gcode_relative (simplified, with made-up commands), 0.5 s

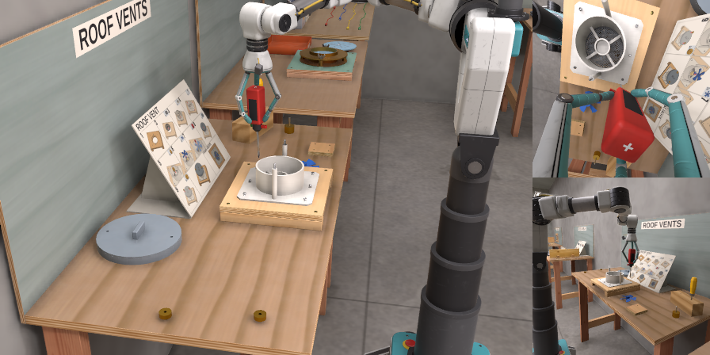R 596 -164 216, 0 -1 -100, 97 -24 0, 38, tips 0 -21 196, 24 14 199, -24 14 198. Base. Camera 202 1503 850, 19 -88 -43, -98 -22 0

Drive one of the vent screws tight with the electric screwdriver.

G91 G1 X0.2 Y1.0 Z-11.4 A0.0 B0.0 C0.0 S56.3
